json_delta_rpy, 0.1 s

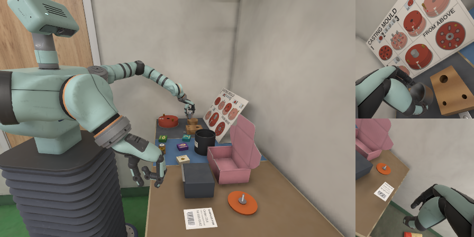R 476 -326 264, 0 0 -100, 100 1 0, 11, tips 12 23 104, 13 56 105, 5 37 62. L 526 512 122, 1 1 -100, -85 -53 -1, 22, tips 13 -14 104, 13 -62 105, 6 -37 56. Base. Camera 565 -588 509, -10 93 -36, 99 11 0

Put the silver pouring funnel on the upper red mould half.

{"left": {"position": {"x": -22.4, "y": 10.1, "z": 0.3}, "rotation": {"roll": -0.3, "pitch": 0.1, "yaw": 2.8}, "grip": 0.09}}
